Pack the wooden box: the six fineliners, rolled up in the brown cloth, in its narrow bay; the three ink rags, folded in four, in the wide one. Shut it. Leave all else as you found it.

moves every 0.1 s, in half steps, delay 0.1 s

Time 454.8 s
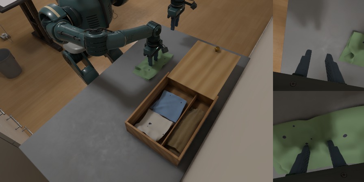C554 R509684436501600499440500420040e452609390 L541658478500600500443500418031e535608553

R497514499500500500490
R497514499500500500490
R497514499499500503490
R497514499499500503490
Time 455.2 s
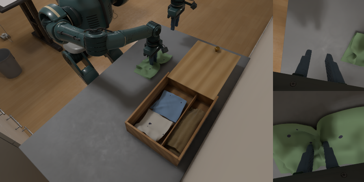C554 R509684436502600499440500420022e452609390 L541658478500600500443500418031e535608553

R498514501500500500492
R497514499500500500493
R499514498501500502495
hold
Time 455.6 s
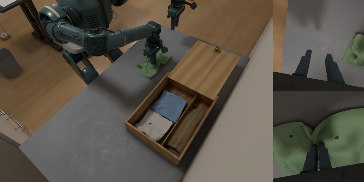C554 R509684436502600499440500420005e452609390 L541658478500600500443500418031e535608553

hold
hold
hold
hold
R497516499
hold
hold
R498514501
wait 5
R497516499
hold
hold
R498514501
hold
hold
R497516499
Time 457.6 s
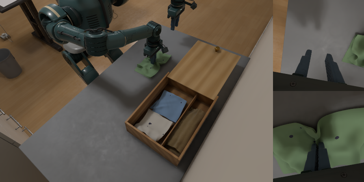C554 R509684436501600499440500420003e452609390 L541658478500600500443500418031e535608553

hold
hold
R497514499
hold
hold
hold
R500516500
hold
hold
R497514499
hold
hold
hold
hold
R497516499
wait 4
R497514499
hold
hold
hold
R499516498
hold
hold
hold
R497514499
hold
hold
hold
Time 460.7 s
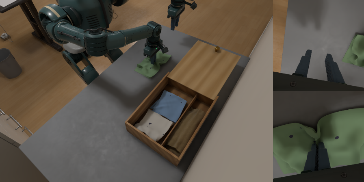C554 R509684436501600499440500420003e452609390 L541658478500600500443500418031e535608553

hold
R500504500
hold
R500498500
R497490499
R500482500
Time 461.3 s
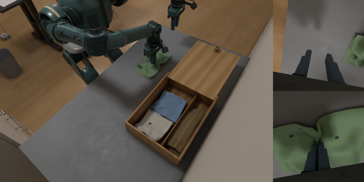C554 R509683436501600499440500420003e452609390 L541658478499600500443500418031e535608553

R500478500
R500478500
R500480500
R500480500
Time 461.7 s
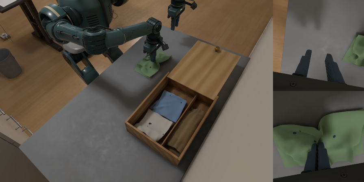C554 R509678436501600499440500420003e451607389 L541658478499600500443500418031e535608553

R500480500
R500482500
R500486500
R500490500
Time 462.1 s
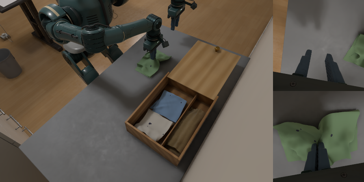C554 R509674436501600499440500420003e451605389 L541658478499600500443500418031e535608553

R500492500
hold
hold
hold
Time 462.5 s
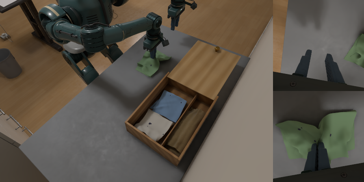C554 R509673436501600499440500420003e450604389 L541658478499600500443500418031e535608553

R500494500
R501486502
R501480502
R500478500
R502478499
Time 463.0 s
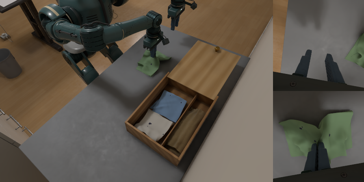C554 R509670436501600499440500420003e450603390 L541658478499600500443500418031e535608553

R502478499
R500478500499500498500
R500476500
R502482499
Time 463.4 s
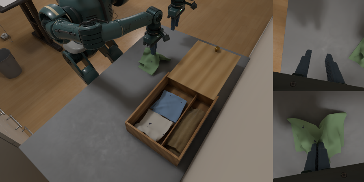C554 R509666436501600499440500420003e449600390 L541658478499600500443500418031e535608553

R502488499
R500492500
hold
R500500500
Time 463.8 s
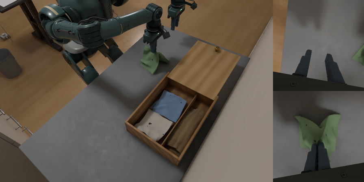C554 R509662436502600499440500420003e449599390 L541658478499600500443500418031e535608553

hold
R500500500
R500496500
R500490500
R500482500
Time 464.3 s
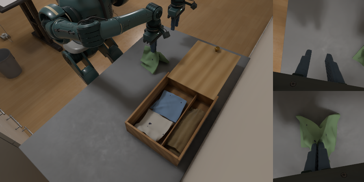C554 R509662436502600499440500420003e449599390 L541658478499600500443500418031e535608553

R501478497
R501476497
R499476498
R499478498
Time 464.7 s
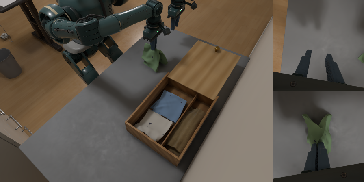C554 R509657436502600499440500420003e448597390 L541658478499600500443500418031e535608553

R499478498503500501500
R501476497
R500476496500500500500
R499480492
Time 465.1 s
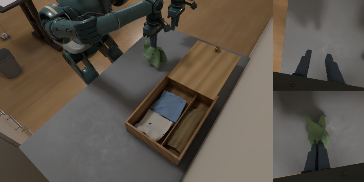C554 R509652435501600500440501420003e448595390 L541658478499600500443500418031e535608553

R498480490
R497480488
R496480486
R496480486
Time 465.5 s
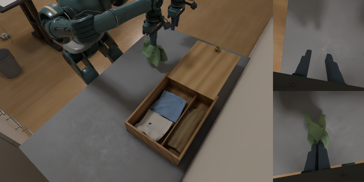C554 R509648433501600499440500420003e446593390 L541658478499600500443500418031e535608553

R499482487
R499484487
R498486490
R497490493
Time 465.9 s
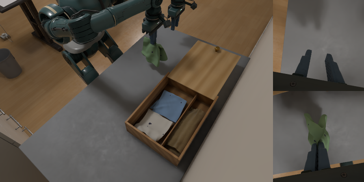C554 R508644430501600499440500420003e444591389 L541658478499600500443500418031e535608553

R499492494
hold
hold
hold
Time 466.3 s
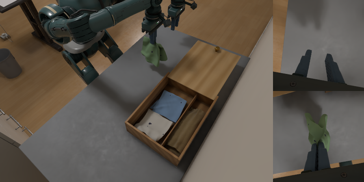C554 R508643429501600499440500420003e444591388 L541658478499600500443500418031e535608553

hold
hold
hold
hold
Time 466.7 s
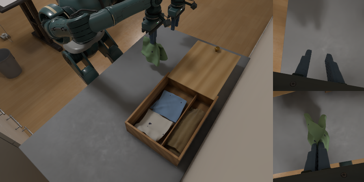C554 R508643429501600499440500420003e444591388 L541658478499600500443500418031e535608553

hold
hold
hold
hold
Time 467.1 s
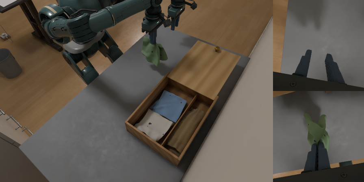C554 R508643429501600499440500420003e444591388 L541658478499600500443500418031e535608553

hold
hold
hold
R499496494
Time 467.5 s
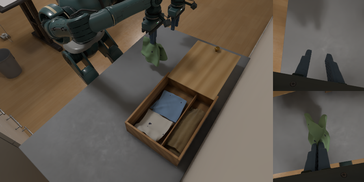C554 R508643429501600499440500420003e444591388 L541658478499600500443500418031e535608553

R501492487502500499500
R504486479501500497500
R505484472501500497500
R506482469501502497500
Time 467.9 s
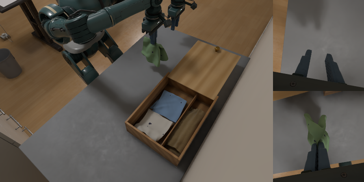C554 R509641426502600500440501420003e443591387 L541658478499600500443500418031e535608553

R504482470501502497500
R504482470
R504482470501500497500
R504484470503500497500
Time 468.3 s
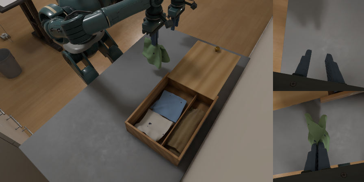C554 R510637419504600501439503421003e440590385 L541658478499600500443500418031e535608553

R506486469
R506488469501502497500
R506490469503502497500
R505490467503500497500
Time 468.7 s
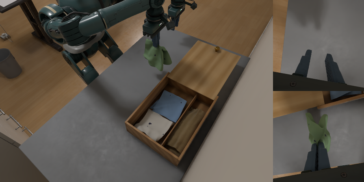C554 R511634413506600502439506421003e438590383 L541658478499600500443500418031e535608553

R507494466503500497500
R507496466503500497500
R507498466503500497500
R507498466503500497500
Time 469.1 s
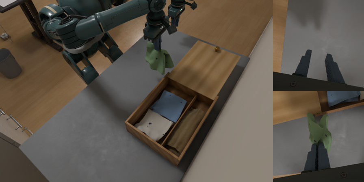C554 R512632405509600505439509421003e436591381 L541658478499600500443500418031e535608553

R509496465505500496500
R509496465505500496500
R507498466503500497500
R508498468503500497500
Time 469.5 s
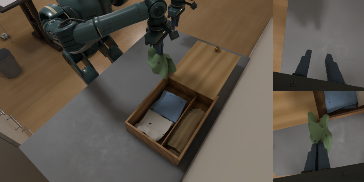C554 R514632398511599508439513422003e435593379 L541658478499600500443500418031e535608553

R510498467503502497500
R509498465502502495500
R509500465502500495500
R511500467505500496500
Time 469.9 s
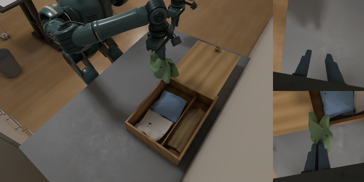C554 R516631391515598510439517422003e435594378 L541658478499600500443500418031e535608553

R514500468505500496500
R515502469503500497500
R515502469502500495500
R515502469504500494500
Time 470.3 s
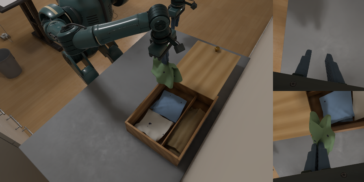C554 R519631384517598513440521423003e436596379 L541658478499600500443500418031e535608553

R515502469505500496500
R515504469505500496500
R515506469505500496500
R515506469504500494500
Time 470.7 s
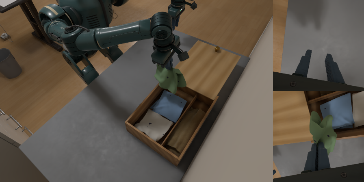C554 R522632377521597516441526424003e438598380 L541658478499600500443500418031e535608553

R515508474502500495500
R510512478503502497500
R507516482503502497500
R505514487503500497500
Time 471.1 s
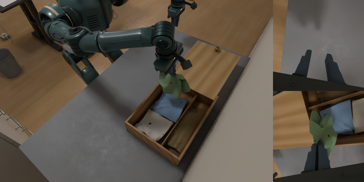C554 R525634371523595519441529425003e441600381 L541658478499600500443500418031e535608553

R505510491
hold
hold
hold
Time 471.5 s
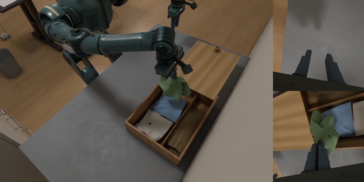C554 R526636370525595520442531425003e442601382 L541658478499600500443500418031e535608553

hold
hold
hold
hold
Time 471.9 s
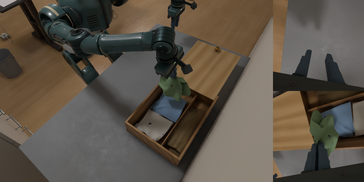C554 R526636370525595520442531425003e442601382 L541658478499600500443500418031e535608553

hold
hold
hold
hold
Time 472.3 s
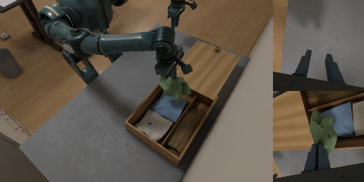C554 R526636370525595520442531425003e442601382 L541658478499600500443500418031e535608553

hold
hold
hold
hold
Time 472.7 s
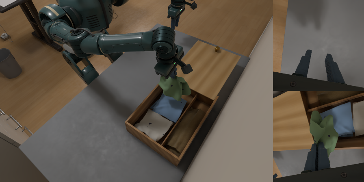C554 R526636370525595520442531425003e442601382 L541658478499600500443500418031e535608553

hold
hold
hold
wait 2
R499506498502500499500
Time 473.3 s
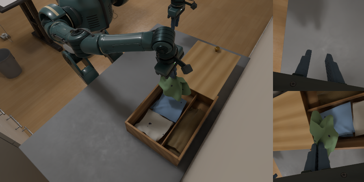C554 R526636370525595520442531425003e442601382 L541658478499600500443500418031e535608553

R498512496
R498518496502500499500
R498520496504500498500
R498524495
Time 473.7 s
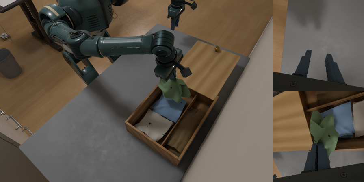C554 R525639369525595521442532425003e441603380 L541658478499600500443500418031e535608553

R497526493504500498500
R498526495
R498524496
R497524497
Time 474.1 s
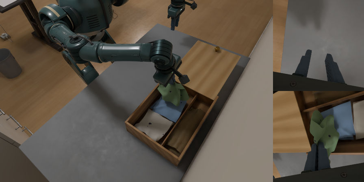C554 R525644368526594523442534426003e440606378 L541658478499600500443500418031e535608553

R496524495
R494522492
R491518489
R487516486
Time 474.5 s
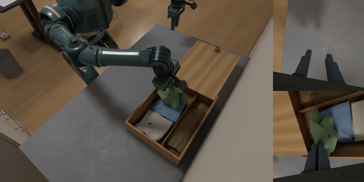C554 R524649367526594523442534426003e438609377 L541658478499600500443500418031e535608553

R486514484
R486512482
R486512482
R485510480
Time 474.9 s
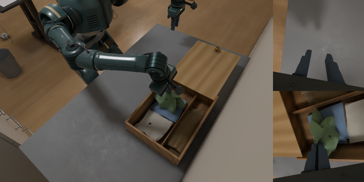C554 R521652363526594523442534426003e435610374 L541658478499600500443500418031e535608553

R485508480
R485508480
R485508480
R485508480
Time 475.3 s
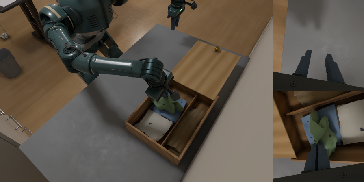C554 R518654359526594523442534426003e433611372 L541658478499600500443500418031e535608553

R485508480
R486510482
R486512482
R487514482498500501500
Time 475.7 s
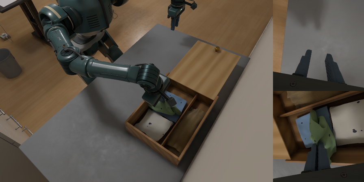C554 R514656355526594523442534426003e431612371 L541658478499600500443500418031e535608553

R487514482
R489512485
R490510487
R493508490498500501500
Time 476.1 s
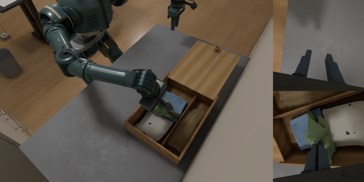C554 R512659351526594522442533426003e429614370 L541658478499600500443500418031e535608553

R495506493
R497502497
hold
hold
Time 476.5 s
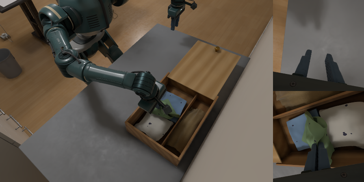C554 R511660350525594522442533425003e428614369 L541658478499600500443500418031e535608553

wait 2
R499502498
R498506495
R495508493
R495508493
R495508493498500501500
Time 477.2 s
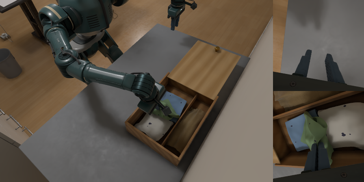C554 R510661349525594522442533425003e428615369 L541658478499600500443500418031e535608553

R495508493
R495508493
R494508492498500501500
R496508491
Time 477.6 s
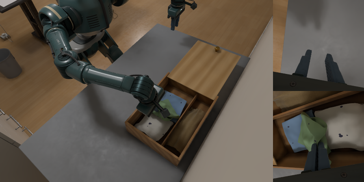C554 R509663348525595521442532425003e427615369 L541658478499600500443500418031e535608553

R495508493
R496508495
R495508493498500501500
R495508493
